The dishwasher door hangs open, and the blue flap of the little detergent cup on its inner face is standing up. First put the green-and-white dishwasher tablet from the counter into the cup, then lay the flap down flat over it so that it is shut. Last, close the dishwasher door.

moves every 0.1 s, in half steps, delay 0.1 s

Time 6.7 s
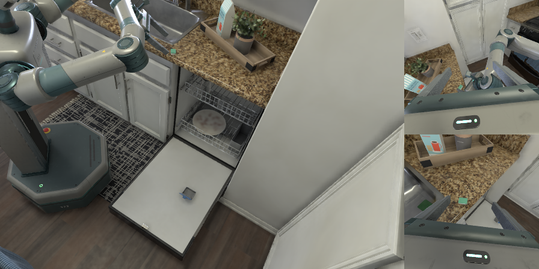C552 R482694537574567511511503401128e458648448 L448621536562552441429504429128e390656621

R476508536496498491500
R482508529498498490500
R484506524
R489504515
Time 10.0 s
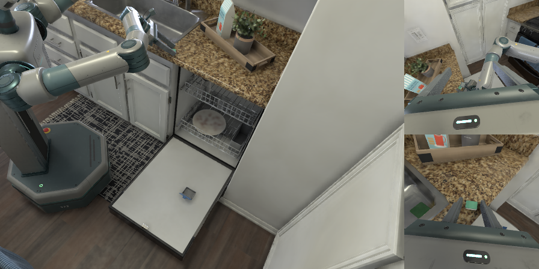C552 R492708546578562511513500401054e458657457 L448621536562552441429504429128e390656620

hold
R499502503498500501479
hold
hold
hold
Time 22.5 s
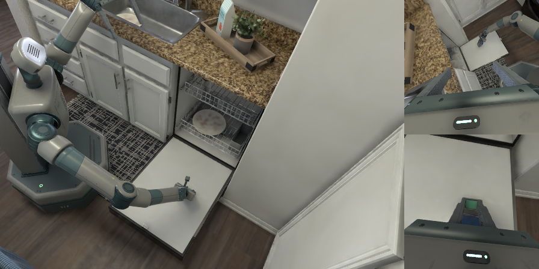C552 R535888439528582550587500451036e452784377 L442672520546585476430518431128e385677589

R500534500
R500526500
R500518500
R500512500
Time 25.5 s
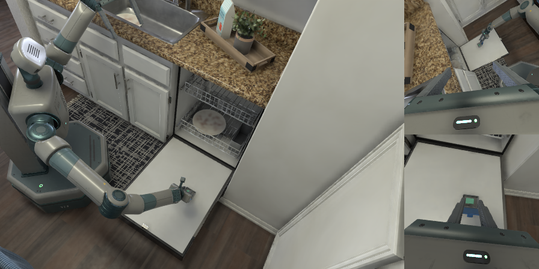C552 R530871429534578552586497448040e447771362 L442672520546585476429518431128e385678589

R461514434519512474500
R467532444518512475500
R477544457514510481500
R489552474510508487500
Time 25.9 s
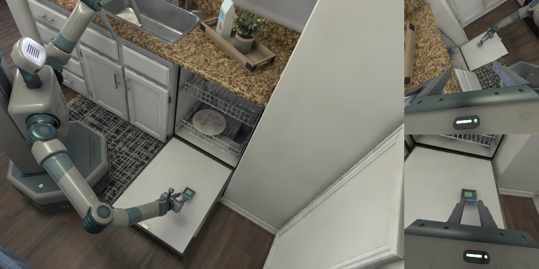C552 R524873419547567557581492443040e433777347 L442672520546585476430518431128e385678589

R499552494
R507546512
R514528527
R518508538499500498500
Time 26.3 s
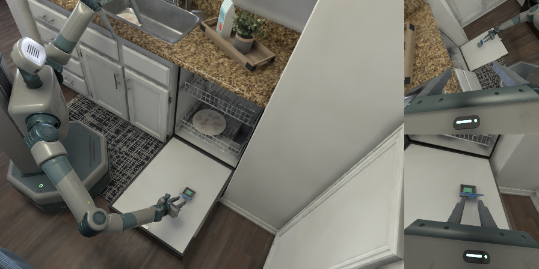C552 R524881418551563558579490440040e428790347 L442672520546585476430518431128e385678589

R524492546
R529484553
R530486555
R531492556
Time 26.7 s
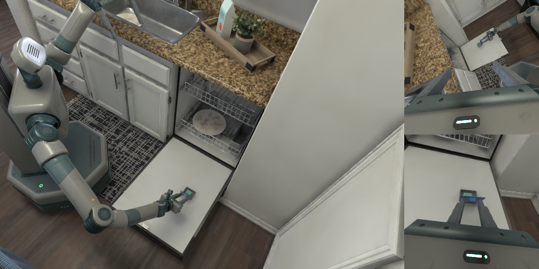C552 R527880424552563558579490440040e431789350 L442672520546585476430518431128e385678589

R531502556
R531514556
R530524555
R527530552
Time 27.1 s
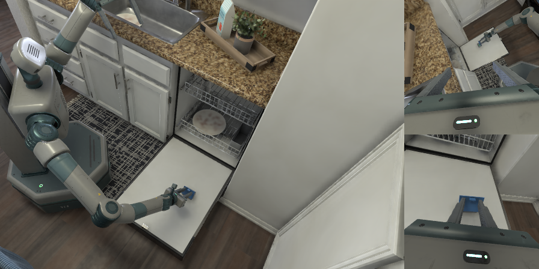C552 R533881434552563558580490440040e439789359 L442672520546585476430518431128e385678589

R523534544
R519534535
R514534527
R511530519
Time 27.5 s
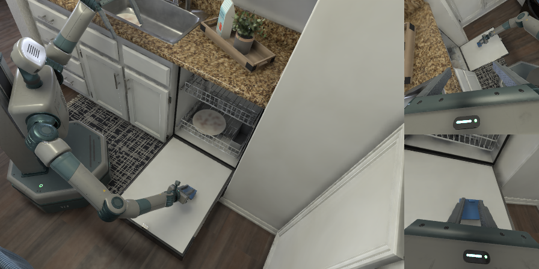C552 R536885440552563558580490440040e441793365 L442672520546585476430518431128e385677589

R507524512
R504522509
R502516506
R502514504
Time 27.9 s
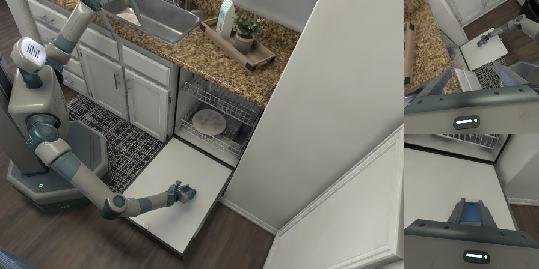C552 R537889442552563558580490440040e442798369 L442672520546585476430518431128e385677589

R502514504
hold
hold
hold
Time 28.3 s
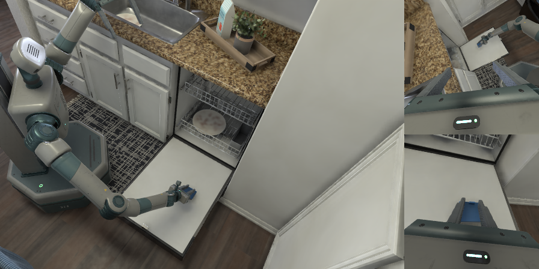C552 R537889442551563558580490440040e441799369 L441672520546585476430518431128e385677589

R502516504
R502520504
hold
hold
hold
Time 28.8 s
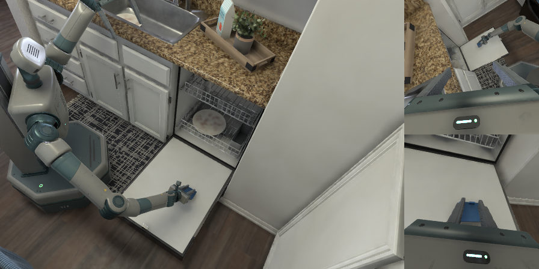C552 R537889442551563558580490440040e441800370 L441672520546585476430518431128e385678589

R495498493
R488478483500500500500e501468471
R479454467e496444450
R476432454e491428434
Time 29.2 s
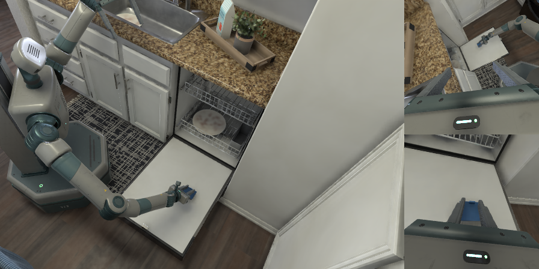C552 R536887440551563559580491440040e441796366 L442672520546585476430518431128e385678589

R474434455e487432438
R478448464e485448450
R486468478
hold
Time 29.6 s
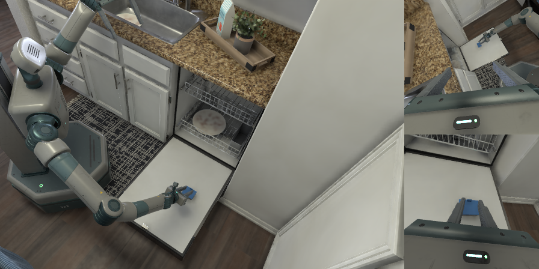C552 R532878434552563558579490440040e439786358 L442672520546585476430518431128e385678589

hold
hold
hold
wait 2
Re493512499
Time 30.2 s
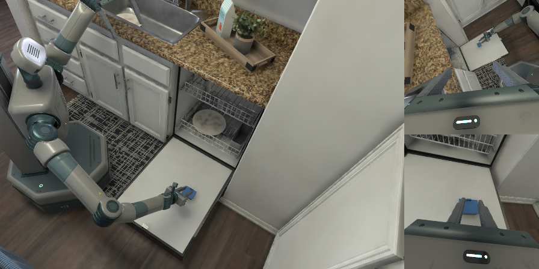C552 R532877433551563559580490440040e439786357 L442672520546585476429518432128e385678589

Re488520497
Re482528494
Re480530493
Re478534494
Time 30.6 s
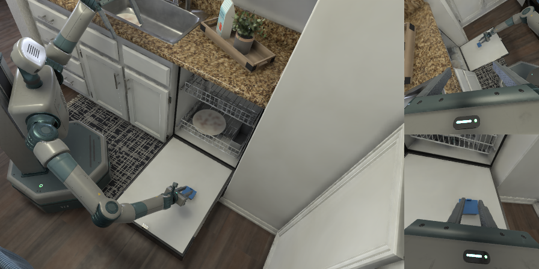C552 R532877433551563559580490440040e437789356 L442672520546585476430518431128e385678589

R498500501e476538495
Re474542496
Re473546498
Re471548499
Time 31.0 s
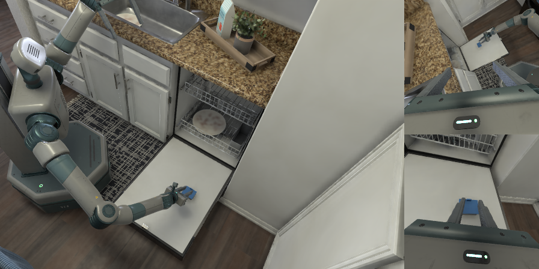C552 R532877433551563559580491440040e433795356 L442672520546585476430518431128e385678589

Re471552504
R500502500e470554506
Re469556509
Re469560513
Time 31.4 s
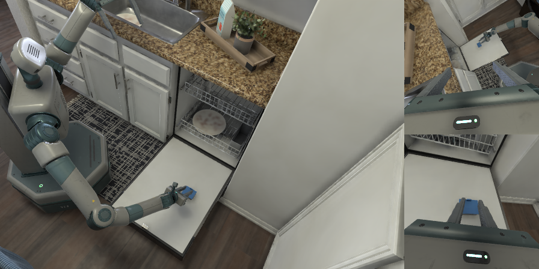C552 R532877433551563559580491440040e429802356 L442672520546585476430518431128e385678589

Re468562518
Re468562522
R500502500500500500500e468564527
R500502500e468564531
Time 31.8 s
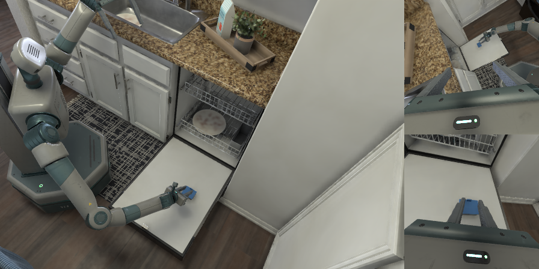C552 R532877434551563559580491441040e424812359 L442672520546585476430518431128e385677589

Re468566538
Re471566543
Re471566549
Re474566555
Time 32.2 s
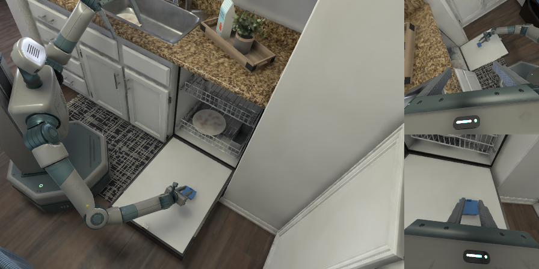C552 R532877434551563559580491441040e420820364 L442672520546585476430518431128e385677589

Re476564560
Re478562566
Re481558571
Re484554579
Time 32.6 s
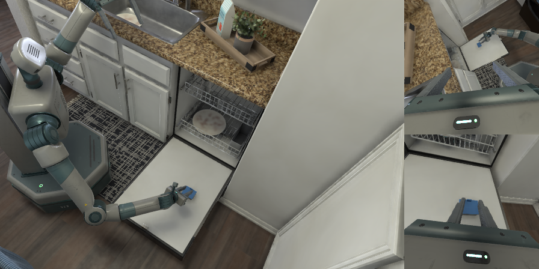C552 R532877434551563559580491441040e415832375 L442672520546585476430518431128e385678589

Re488550584
R500504500e491546586
Re495540589
Re498528572
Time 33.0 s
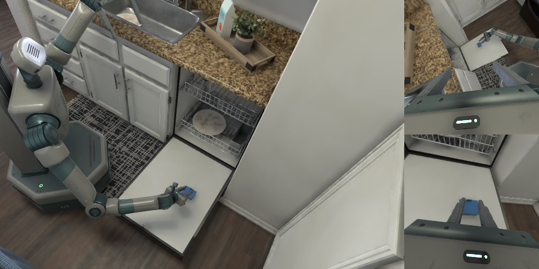C552 R532877433551563559580491441040e413839388 L442672520546585476430518431128e385678589

hold
hold
hold
hold
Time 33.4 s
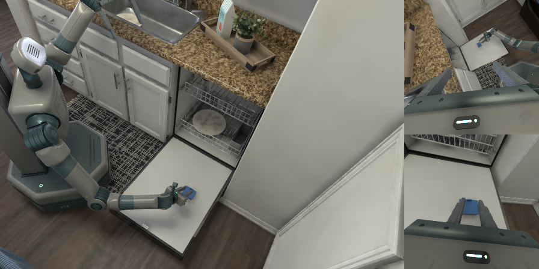C552 R532877433551563559580491441040e413841394 L442672520546585476430518431128e385677589

R491502493
R479504481500498500500
R457506462
R441506443503496501500e447514457
